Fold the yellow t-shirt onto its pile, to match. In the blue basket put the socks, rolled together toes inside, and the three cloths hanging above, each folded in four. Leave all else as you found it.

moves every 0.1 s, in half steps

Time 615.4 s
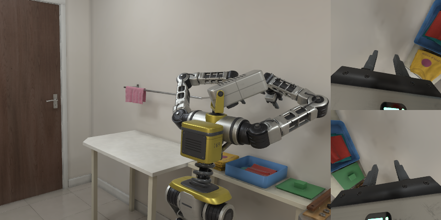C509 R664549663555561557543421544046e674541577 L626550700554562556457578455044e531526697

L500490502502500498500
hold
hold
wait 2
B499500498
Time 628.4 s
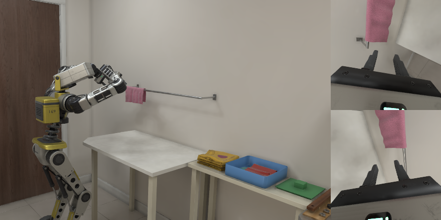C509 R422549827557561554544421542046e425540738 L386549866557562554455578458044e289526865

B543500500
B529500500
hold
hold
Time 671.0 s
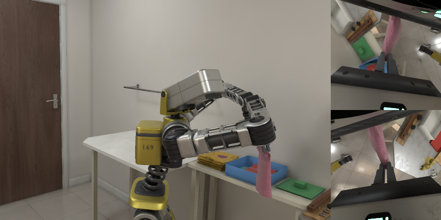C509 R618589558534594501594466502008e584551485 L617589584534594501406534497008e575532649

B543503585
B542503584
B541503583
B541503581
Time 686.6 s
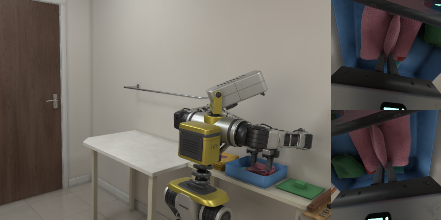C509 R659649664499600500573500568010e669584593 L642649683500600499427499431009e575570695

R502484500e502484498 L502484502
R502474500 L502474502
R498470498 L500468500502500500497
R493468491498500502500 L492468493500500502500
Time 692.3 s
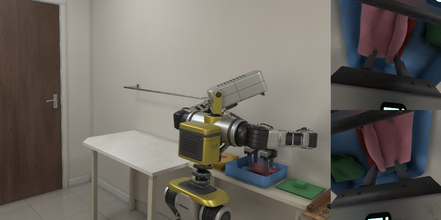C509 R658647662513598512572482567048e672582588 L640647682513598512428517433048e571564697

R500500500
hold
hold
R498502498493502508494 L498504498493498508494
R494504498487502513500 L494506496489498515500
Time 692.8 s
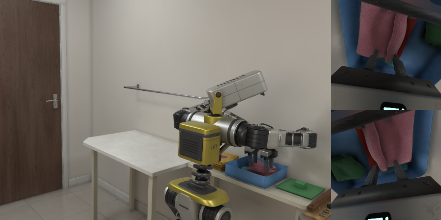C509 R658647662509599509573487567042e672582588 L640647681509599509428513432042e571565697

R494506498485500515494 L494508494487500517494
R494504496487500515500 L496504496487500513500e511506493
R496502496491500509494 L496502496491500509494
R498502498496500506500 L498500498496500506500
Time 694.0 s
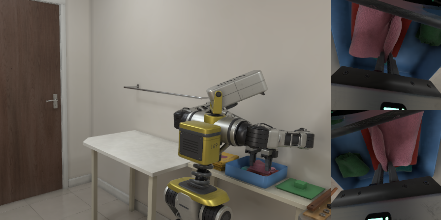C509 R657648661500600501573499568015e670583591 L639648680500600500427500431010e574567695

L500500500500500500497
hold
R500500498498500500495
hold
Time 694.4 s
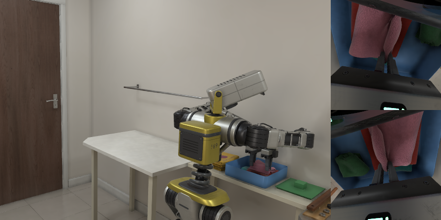C509 R657648661500600500573500568014e670583591 L639648680500600500427500431009e574567695

L500500502500500500497
L500500500500500500504
R498502500 L500502500
R496504498 L498504498
R492504493 L494504494
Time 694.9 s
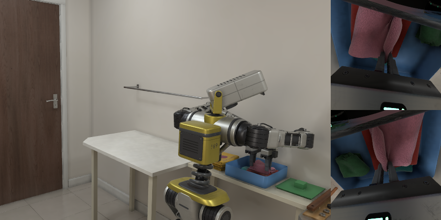C509 R656649661500600500573500568014e670583591 L639649680500600500427500431008e573568695

R491502489 L491502491
R491502489 L489500491
R491502491 L489500491
R491500491 L489500491
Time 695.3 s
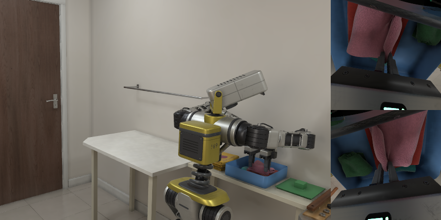C509 R654649659500600500573500568014e671583590 L636649678500600500427500431008e572567696

R491500489 L491500491
L494500494
R496500498
hold
hold
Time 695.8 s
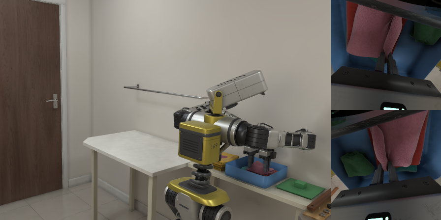C509 R653649658500600500573500568014e671583589 L635649677500600500427500431008e572567697

R502486500 L502486500
R504470502502498502500 L504470502
R506464504504498498504 L506462504502502496500
R510466507504500494500 L508464507504502494500
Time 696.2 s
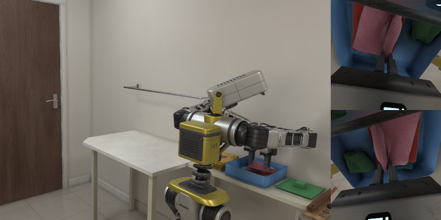C509 R654643659501600502573498569014e672581588 L636643678502600502427502432008e571564697

R511466511504500494500e502474500 L509466511504500494500
R511468511504500494500 L511470511504500494500
R508480507 L507480509504500496500
hold
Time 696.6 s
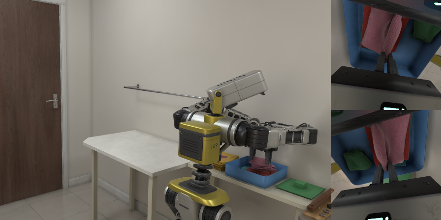C509 R656638660505600505573494568014e672577588 L638638679505600504427507432008e570561697

hold
hold
R500500500502500500510
hold
R500500500500500500500
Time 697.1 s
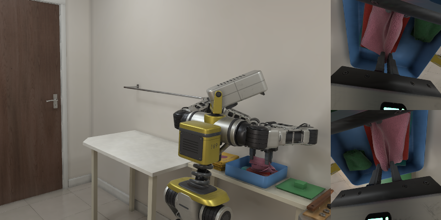C509 R656638660504600505573493568024e672577588 L638638679505600505427507432008e570561697

R500500500
hold
hold
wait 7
R500500500500500500494
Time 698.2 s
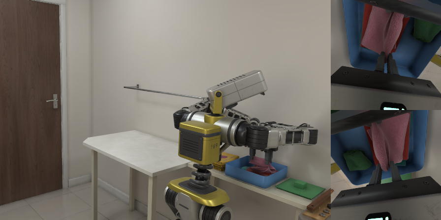C509 R656638660504600505573493568024e672577588 L638638679505600504427507432008e570561697

hold
R500500500500500500494
hold
R500500500500500500495
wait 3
R500500500500500500495
hold
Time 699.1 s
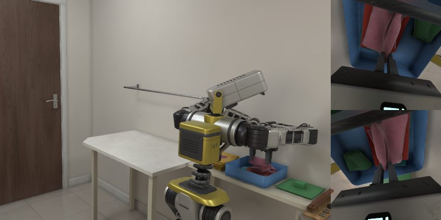C509 R656638660505600505573493568013e672577588 L638638679505600504427507432008e570561697

hold
R506486504500500498500 L508486505502500496506
R511470511502500496500 L513468511504500494504
R513452513505500492500 L515450513507500492500e494468496
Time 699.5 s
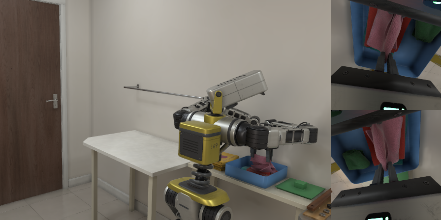C509 R658634662507600507572490568013e672576588 L640633681507600506427510432008e569559697

R511442511507500492500 L513440511509500491500e492458493
R508434507504500494500 L508436505509500493500
R502434500502502496500 L500434500
R498434498502500496500 L496434498502500496500
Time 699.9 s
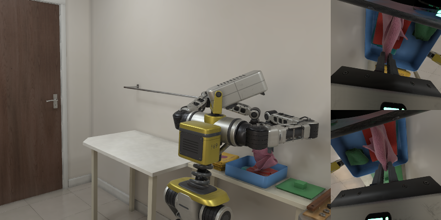C509 R659620663511599510572485567013e672569588 L641620682512599511428516433008e567551696

R496432496502500496500 L496432498502500496500
R494432496502500496500 L494432496504500496500
R492434493502500496500e496462496 L492434493e485462491
R489434491502500496500e497462492 L489434491502500498500
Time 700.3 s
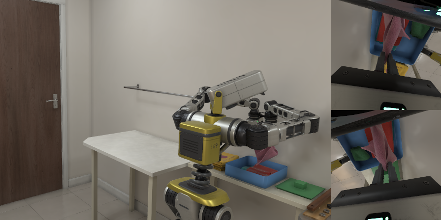C509 R657605662514598512572482567013e672562587 L640605681514598513428519433008e564544695

R487436489504500496504e497464492 L487434489504500496500
R483440489504500496500 L483440487504500496500
R479444486504500496500 L477444484504498496500
R473452486504498496500 L471452486504498496500
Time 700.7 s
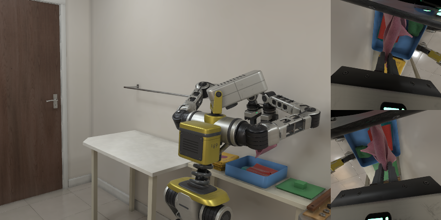C509 R653593659516598515571478567013e671555585 L635592677517597516429523433008e559537694

R469458488504498496500 L467460488504498494500
R471468492502498496500 L469470490
R474478494502500496500 L475478492502500498500
R486488497 L484490495
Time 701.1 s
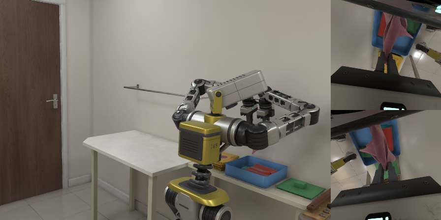C509 R647587657519597518570474567013e670551585 L629587675519597518430526433008e553534694

hold
R500502500
L502500502
R500500500
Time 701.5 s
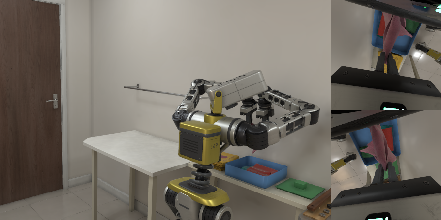C509 R647587657518597517570475567013e670551585 L629586675519597518430526433008e553533694

hold
hold
hold
hold
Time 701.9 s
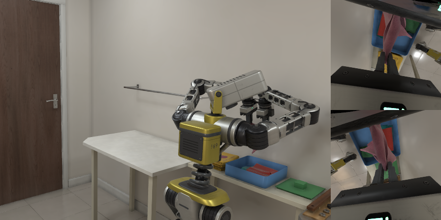C509 R647586657518597517570475567013e670551585 L629586675519597518430526433008e553533694

hold
hold
hold
hold
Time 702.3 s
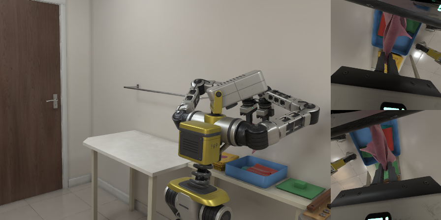C509 R647586657518597517570475567013e670551585 L629586675519597518430526433008e553533694

hold
hold
hold
hold
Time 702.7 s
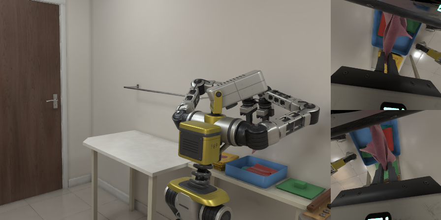C509 R647586657518597517570475567013e670551585 L629586675519597518430526433008e553533694

hold
hold
hold
hold
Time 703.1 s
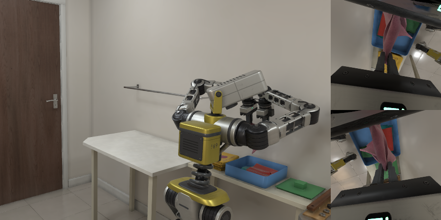C509 R647586657518597517570475567013e670551585 L629586675519597518430526433008e553533694

hold
hold
B498500497
B495500491
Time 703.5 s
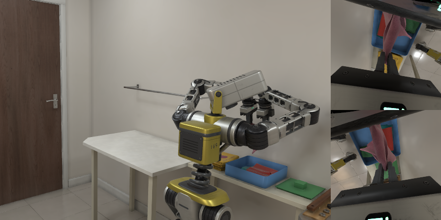C509 R647587656519597517570475566013e670551585 L629587675519597518430526434008e553533694

L500500498502500498500 B492500484
B488500477
B485500470
R500500498 B481501463
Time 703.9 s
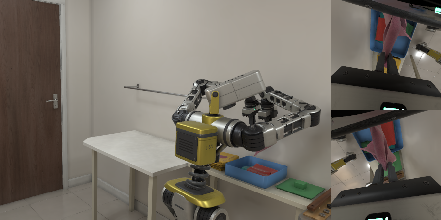C509 R648586645520597516575475561013e666551575 L632587665521596517425527439008e556533691

B478501457
B475501451
L500498498 B473501445
R500500498 B470502440
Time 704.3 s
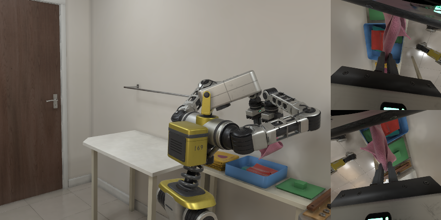C509 R648587624522597513583474549013e655551552 L634587646523596514417527451008e563533683

B467502435
B465502430
B463503426
B461503423
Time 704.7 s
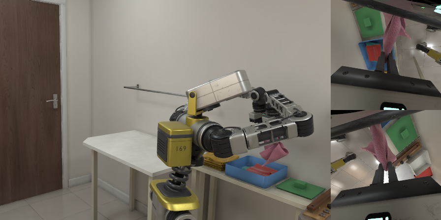C509 R641587594524597508592474530013e634551524 L633587619525596509409527470008e571533671

L500500500 B460503421
R498498498 L500500500500502500500 B459503418
L500500500 B458503416
B457503415
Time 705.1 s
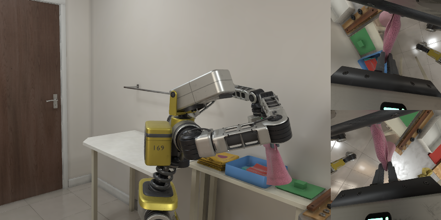C509 R626587563526597502596474507012e602551496 L624587589526596502404527493008e576533655

B457504414
B457504414
B457503415
L500500500 B458503416
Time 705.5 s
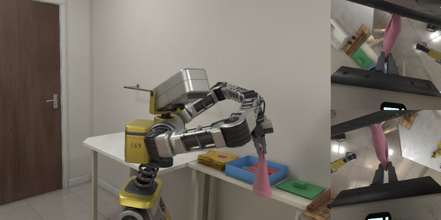C509 R602587535525597495595474482012e562551477 L607586561526596495405527518008e578533637

R500500500 B459503417
B460503420
B461503423
B462503426
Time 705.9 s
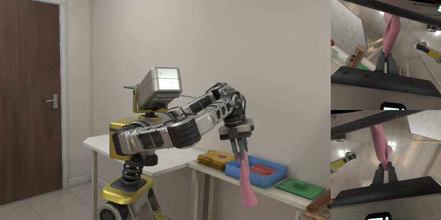C509 R575587516524597490588474460012e522551469 L585586540524596489412527540008e575533620

B464502430
B467502434
R502500500 B470502439
B472502444
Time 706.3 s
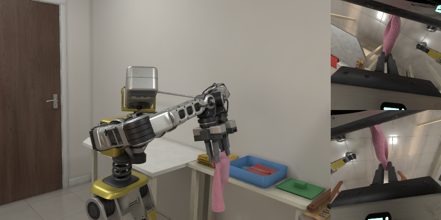C509 R550586505521597485579474444012e487551469 L565586527522596485421527556008e569533607

R502500502 L502500502 B475501450
B478500456
B481500463
R502500500500500500504 B485501469
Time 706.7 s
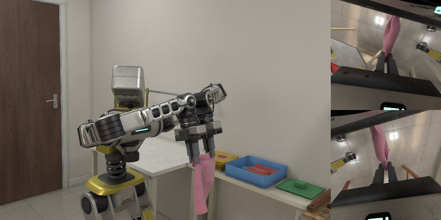C509 R533587501519597483571474435012e465551474 L550586520520596482429527565008e564533599

L502500502 B488501476
B491500483
R502500500 B495500490
B497500496
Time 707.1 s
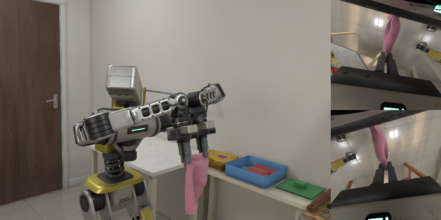C509 R527586500518597482569474432012e456551476 L544586519519596481432527568008e562533596

B493500500
B484500501
L498498504500500500500 B474500500
B464500499
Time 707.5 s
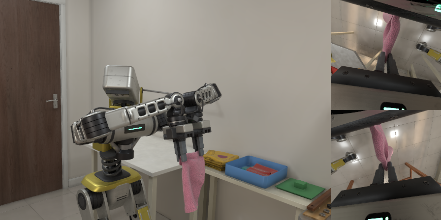C509 R521587506518597482569474432012e452551481 L539586525519596481432526568008e558533600

B454500499
B447500500
B441500500
B436500500
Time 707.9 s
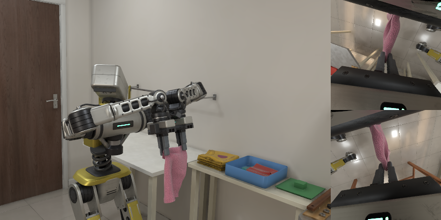C509 R505586522518597482569474432012e436551496 L523586541519596481432526568008e543533616

B433500500
B431500500
B431500500
B432500500
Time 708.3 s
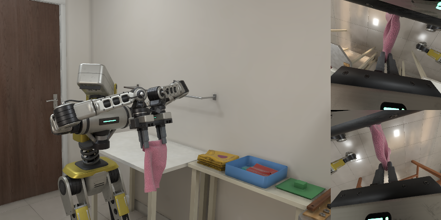C509 R486586541518597482569474432012e415551517 L504586559519596481432527568008e522533636

B435500500
B439500500
B445500500
B452500500
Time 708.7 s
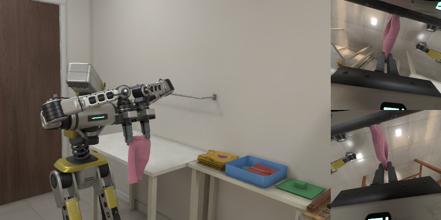C509 R466586561518597482569474432012e396551535 L484586580519596481432527568008e503533655

B460500500
B469500500
B479500500
B490500500
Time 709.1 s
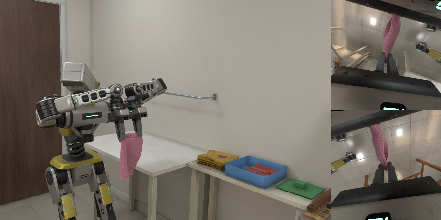C509 R457586570518597482569474432012e386551545 L475586589519596481432527568008e493533665

B498500502
B501500507
B500500514
B499500521
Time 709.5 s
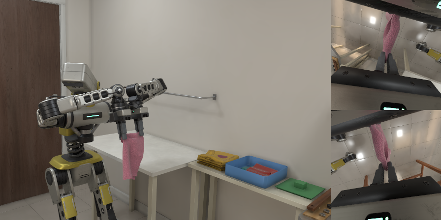C509 R460586572519597482570474434012e388551546 L477586591519596482430526566008e493533667

R500500502 L500500502500500500500 B499500527
B500500534
B500500540
B500500547
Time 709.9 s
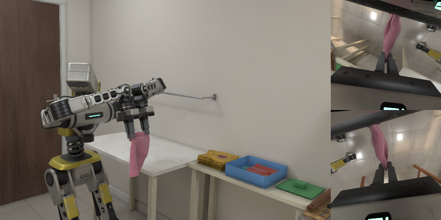C509 R469587580520597484577474441012e399551546 L484587601521596484423526559008e491533678

B499500553
L500500502500498500500 B500500558
R502500502500498500500 B500500562
B500500567
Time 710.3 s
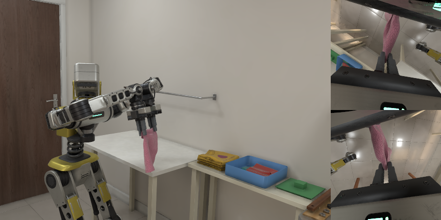C509 R481587596523597488586474456012e418551550 L492587619524596488414526544008e486533695

B500500572
B500500575
L502498500 B500500578
B500500581
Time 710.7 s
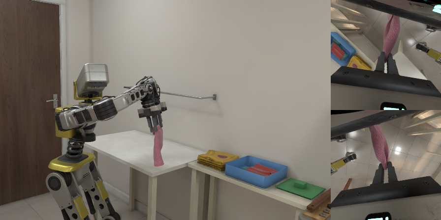C509 R493587619525597494594474477012e441551560 L499586644526596494406526523008e476533717

B500500583
B500500585
R500498500500498500500 B500500586
B500500586
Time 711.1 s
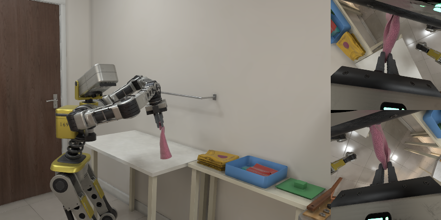C509 R499586647525597500597475501012e464551577 L499586673526596500404526499008e458533737

B500500585
R498500500 L498500500 B500500585
B500500584
B500500582
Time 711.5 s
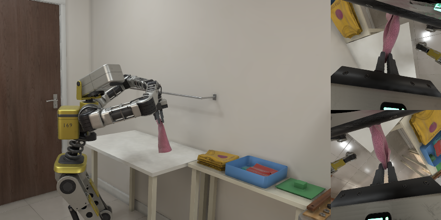C509 R498586676525597507593475526011e482551599 L491586701526596507407526475008e436533753

R500500500 L500500500 B500500579
B500500576
B500500573
B500500569
